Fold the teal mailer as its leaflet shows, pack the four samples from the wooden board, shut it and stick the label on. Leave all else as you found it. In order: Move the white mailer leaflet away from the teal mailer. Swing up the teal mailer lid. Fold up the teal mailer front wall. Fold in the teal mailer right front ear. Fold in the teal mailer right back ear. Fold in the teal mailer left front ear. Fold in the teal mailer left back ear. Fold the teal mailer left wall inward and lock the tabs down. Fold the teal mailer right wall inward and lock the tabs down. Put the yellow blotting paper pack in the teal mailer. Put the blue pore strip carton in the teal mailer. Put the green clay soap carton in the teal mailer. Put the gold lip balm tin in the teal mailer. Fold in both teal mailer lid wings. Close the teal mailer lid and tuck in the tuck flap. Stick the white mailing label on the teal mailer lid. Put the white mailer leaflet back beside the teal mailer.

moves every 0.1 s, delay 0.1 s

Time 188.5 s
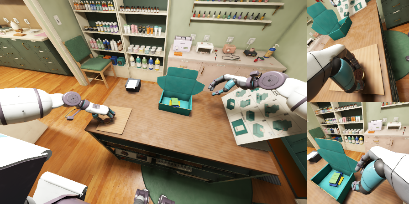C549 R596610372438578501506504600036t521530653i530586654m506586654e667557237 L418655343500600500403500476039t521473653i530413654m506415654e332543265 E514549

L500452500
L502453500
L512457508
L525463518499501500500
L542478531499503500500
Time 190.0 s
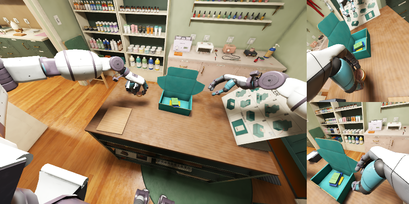C549 R596610372438579501505503600036t521530653i530586654m506586654e667557237 L481631389499600499401499489039t521473653i530413654m506415654e369547325 E514549

L565503511501504500500e547504536
L565502499502505499500e544502531
L564503493501505499500e544502528
L564505491501505500500e545503526
L565503492501505500500e548503524
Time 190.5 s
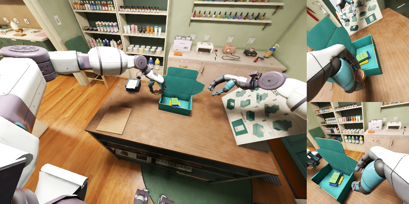C549 R596610372438578501505503600036t521530653i530586654m506586654e667557237 L514632390499600499400499497039t521473653i530413654m506415654e392548342 E514549

L566504491501505499500e550503522
L563506492501504499500e551505520
L557508494e547506516
L546511496500501500500e541508512
L527509498t502490498i499507499e525506506
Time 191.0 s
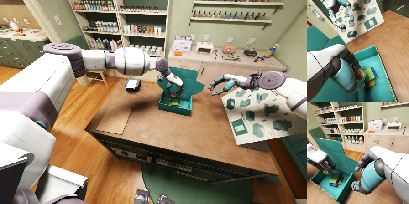C549 R596610372438578501505503600036t521530653i530586654m506586654e666557237 L543635387499600499400499503039t521473653i530413654m506415654e416551351 E514549

Le509502502
L499500501501500499500
L498500500
hold
hold
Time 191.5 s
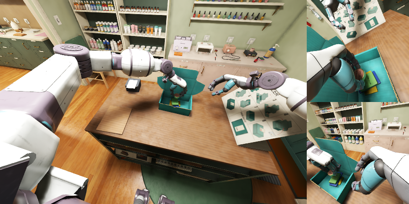C549 R596610372438578501505503600036t521530653i530586654m506586654e667557237 L546637387500600500400500503038t522472653i529412655m506415654e419551352 E514549

hold
L501500499
L501499499
hold
hold
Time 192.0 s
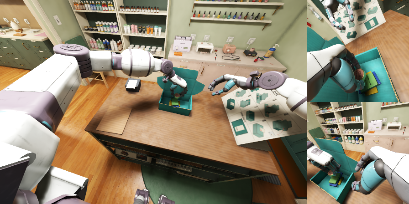C549 R596610372438578501505503600036t521530653i530586654m506586654e667557237 L546636387500600500400500503038t522472653i529412655m506415654e419551352 E514549

hold
R508503520503501499500 L500513500
R517504541506501499500 L500525500
R523505557505501499500e487512540 L500530501
R523503562e483510547 L500524503
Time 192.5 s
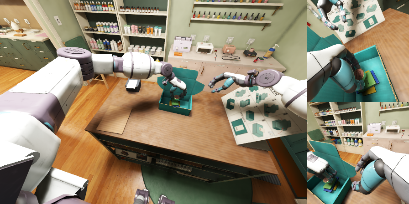C548 R601612385439579505506498600036t521530653i530586654m506586654e664561246 L546644387500600500400500503038t522472653i529412655m506415654e420556352 E514549

R517502562e479509551 L500517502
R507506555e477510549 L499516499t500493499i500506499
R489512536 L499511498t500498500i500502500m500501500
R472514518 L500502500t500501500i500499500m500499500
R462517505 L500491500
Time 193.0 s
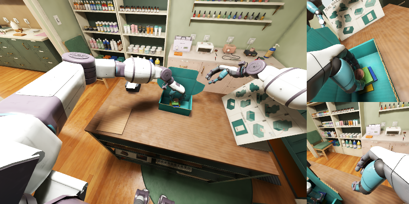C549 R600615407439579505506498600036t521530653i530586654m506586654e654565265 L546650387500600500400500503040t522473653i529412655m506414654e421559351 E514549

R463517502 L499483499499499501500t500499500e498487501
R476511501 L495479499496493504500t500499500e499478503
R490504501 L490484498491486508500t500501500i500499500m500498500e502474503
L485492497486480512500t500502500i500498500e504477503
L484496498485478513500i500497500m500497500e506480503
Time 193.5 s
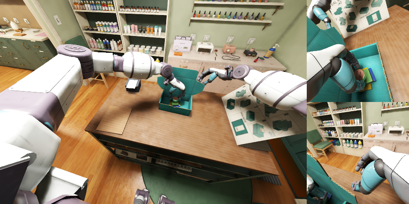C549 R590620408439579506507498600036t521530653i530586654m506586654e653567268 L542643386491599488401490487043t522474653i529410655m506412654e421550352 E514549

L489502499490485509500t500501500i500499500m500497500e505489502
L495508500496494504500
R500500500 L500511501t500499500
L500511501500500500500
L500508500
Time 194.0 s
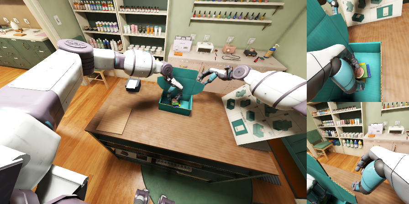C549 R590620408439579506507497600036t521530653i530586654m506586654e653567268 L540645385486597478405481475044t522475653i529409655m506412653e423549353 E514549

Lm500497502
Lm500496503
Lm500495503
Lm500494503
Li501499500m500493503
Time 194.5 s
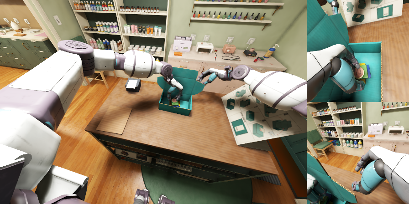C549 R590621408439579506507498600036t521530653i530586654m506586654e653567268 L540645386487597478405481475043t522475653i530410655m506413653e423549353 E514549

Lm500492504
R501498502 Lm500491504
Lm500490504
R501499502 Lm499490504
Li499500500m499489504
hold
L499507500m499488504
R500500498499500500500 Lm499487504
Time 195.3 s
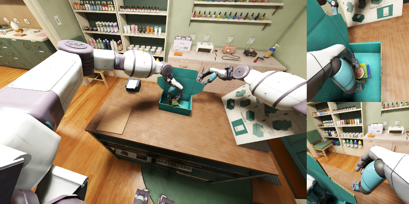C548 R590620408439579506507497600036t521530653i530586654m506586654e653567269 L540645386487597479405481475044t522475653i530409655m506412653e423549353 E514549

R499501491498501500500
R497501483499501500500 Lm500486505
R495500477502500500500e512493479
R490500474 Lm500485505
R487500476
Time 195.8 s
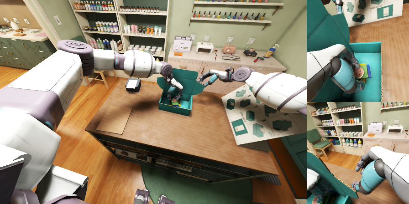C549 R589620401439579507508497600035t521530653i530586654m506586654e657564262 L540645386487597479405482475044t522475653i529409655m506411654e423549353 E514549

R482502480500500500500 Lm499485504
R481501487
R480501494t501496501 Lm500484504
R480501499
R482501502499501500500t501499501i500497500m500497500
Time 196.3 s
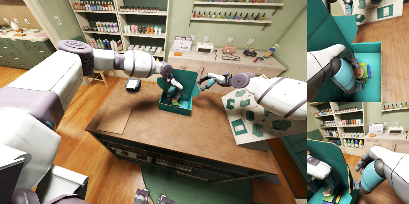C548 R580620393440579508508496600033t520532653i530586654m506586654e658564259 L540645386487597479405482475044t522475653i529409655m506411654e423549353 E514549

R484501504500505500500t502504500m500498500 Li501500500m500483505
R487501505500507500500t503514497i500492498m500496499e499497506
R489501505500509501500t504525493i499485496m500492497e499498505 Lm500483504
R492500506500509501500t503524493i499486496m500492497
R493499507500509500500t504525491i500484495m500491497
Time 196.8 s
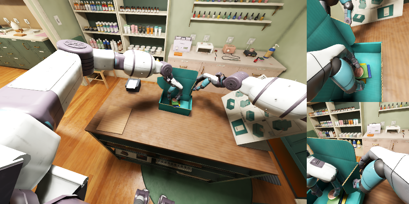C548 R574621394440579513518497598014t521544650i529578653m506579652e658563261 L540645386487597479405482474045t522475653i530409655m506409655e423548353 E514549

R494499506501507500500t504518493i500486495m500495499 Li499500500
R494499506501506500500t503517493i500484495m500495499
R495498506501504500500t503516494m500495500
R495498506t502516494i500487496m500495499
Rt503518493i500486496m500494499 Lm499487503
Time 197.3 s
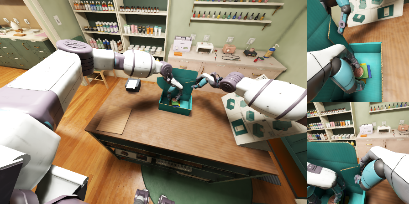C549 R572621395442579520528497596000t522552649i529571651m506572651e656566261 L540645386487597479405482474046t522475653i529409655m506407655e422548353 E514549

Rt503519492i500485495m500494498
Rt503520492m501493498 Lm500488503
Rt503521492i500484494
Rm501493498 Lm500490503
Rt502519492i500485494 Lm500499501
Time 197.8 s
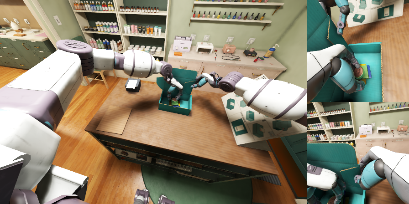C548 R571620396442579520528496596000t522552650i529570652m506571652e656566262 L539646385487597478405481475051t522475653i529409655m506397657e423549353 E514549

Rt501514495i501488496m500494498 Lm500510498
Rt501513496i501489497 Lm500512497
Li501498500m500509497
Rt501515495i499488496m500493498
hold
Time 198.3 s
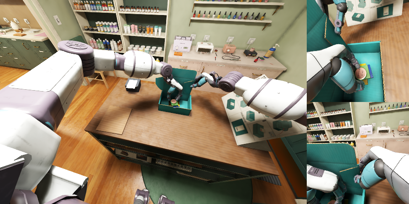C549 R571620396442579520528496596000t522551651i530570654m506570653e656566262 L539646385486597478405481475045t522474653i530410654m506408655e423549353 E514549

R500502500t501517494i499488495m500493497
R500503500
Li500498501
hold
Rt501520492i500485494m501491496 Li499499501
Rt501523490i500483493m501490495
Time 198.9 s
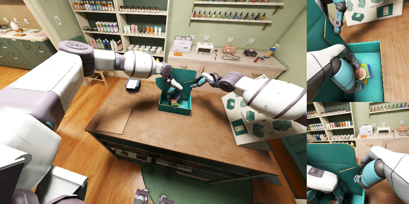C549 R572620396442579520528496596000t522551651i530569654m507569653e656566262 L539646385486596478405481475045t522474653i530409655m506409654e423549353 E514549

Rt502526488i500481492m501489495
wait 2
R499502500
hold
Li500500499
Rt500519492i499486494m500491496
Rt500507498i500495499m500497499
Rt500499500i500501500m500501500
hold
Rm500501500
Rt500500499i500500499m500501500
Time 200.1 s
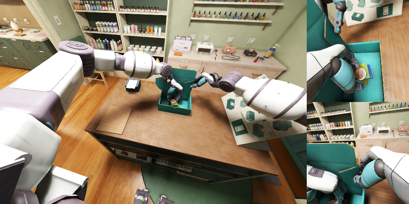C549 R571620396442579520528496596002t522548652i531571654m507571654e656566262 L539647385486596478405480475045t522474653i530409654m506409654e423549353 E514549

Ri500501500 Li501500501
R500502499t500495500i500505500m500505500
R501502497499499500500i500503500m500503500
R502502496499496500500t500490501i499507500m500507500
R504501496500493500500t500492501i499503500m500503500
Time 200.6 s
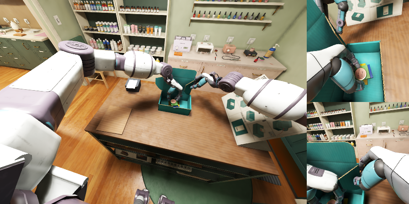C549 R572621395442579519527497596012t521544652i531576654m507576654e657565261 L539647385486596478405480475045t522474653i531409655m506409654e423549353 E514549

R506501496500491500500t501488501i499506500m499505500e503487499 Li499501500
R507501496500490500500i500503500e503485500
R509499497500490500500t500494501i500506501m500506501
R513500497500491500500i500505501m500506501 L500498499
R525497493499494500500i500503500 L499486496
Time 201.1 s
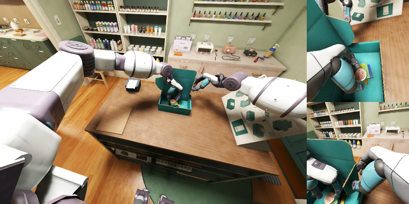C549 R575621393440579510511496599033t522530653i530584655m506583654e658560260 L539647385486596478405480475045t522474653i530410655m506409654e423549353 E514549

R535492486m500502500e511494477 L497471490e489480498
R531491463e517489459 L492458480501499500500e480470496
R516494442501499499500i500501500e520488448 L484456472502497499500e469467492
R498498434501493492500t500497500i500503500m500503500e517488453 L462467473507491497500
R483500442502486484500t500499500i500501500m500501500e510488470 L443481480512484495500
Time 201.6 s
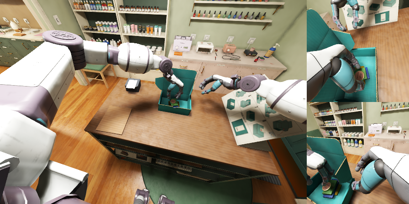C549 R587618376441580508507496600036t521530654i530586654m506586655e665555241 L535630377487597480406482472045t522474653i530410655m506409654e409536349 E514549

R471501461503480477500t500496500i500504500m500504500 L433493487514481494500
R464505477503478473500 L435497491513481493500i500502500e426496461
R460509486502475471500 L447493508503479488500t500498500m500503500e438505463
R458509488502473471500 L462483532489478482500t500496499i500503499m500501500
R455508502498473476500 L472474550480477477500t499500500i500502500
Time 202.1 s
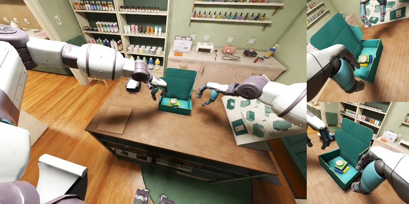C549 R574621359478598498469495595044t521526654i530591654m506591655e665551248 L507625375506600495420502440042t522474653i530412655m506410654e376533331 E514549

R452511521492475484500e468493575 L475475554477476475500t499498500i500502500m500502500
R451512539487478493500e458496584 L476479557478477477500t500499500m500501500
R454513547484482499500 L479482562481480479500t500501500m500500501
R467520542486488501500 L489489563487486485500t500498500m500502500
R483527533492493501500 L501495562493492491500t500498500i500502500m500501500e522520518
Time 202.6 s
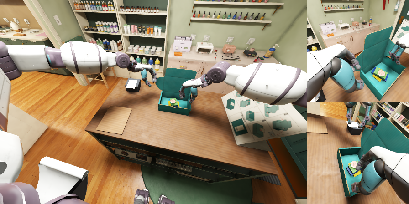C549 R552627372500598478436517575044t521526654i530591654m506591655e645552284 L497613402549582471449500414039t521472653i530414655m506411655e371541327 E514549

R498532523 L511497561t500501500i501500500e535515526
R505535518 L515500559t500500501i500499500m500501500e541515528
R506530512 L520504553t500499500i500499500e544514527
R503522506 L524510543e544514525
R500515502 L529515523t500499500e534510518
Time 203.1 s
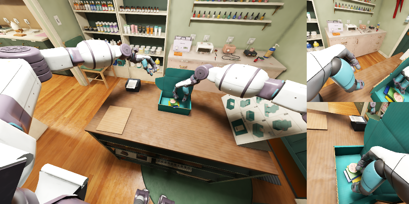C549 R550642382500596473433520571044t521526654i530591654m506591655e637560291 L502613431554578470452499412037t521471653i530414655m506413654e390550340 E514549

R500512501 L532516501e522505511
R500508500500500500500 L534518485e513501506
R501504499 L534516480e511499505
L524514486e508499504
hold
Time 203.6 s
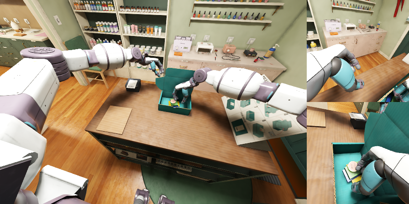C548 R550645383500597474433519572044t521526654i530590654m506591655e636562292 L518621430554579470452499412036t521470654i530414655m506413654e398551345 E514549

Ri500502501 L502502500
hold
R500504498
hold
Ri500504501
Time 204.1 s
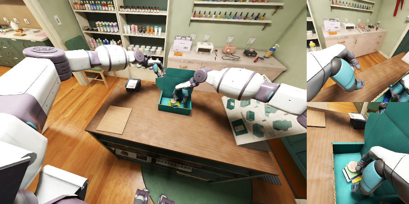C549 R550645383500597474433519572044t521526654i530589654m506591655e637562292 L519622429554579471453499412036t521470654i530414655m506413654e399551345 E514549

hold
R500507499
R500510499i500504501
R500511498
R501511498i500506501 L500500501
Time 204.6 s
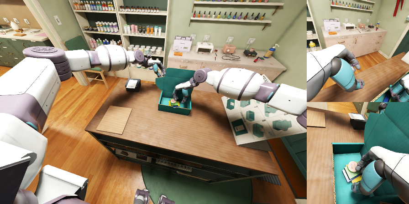C548 R550645384499597475433518572043t521526654i530588654m506591655e637562292 L519622429554579471453500412036t521470654i530414655m506413654e399551345 E514549

Ri501507501
Ri501508501
Ri501509501
L497499498501499500500
Ri500509502 L487498486503495499500
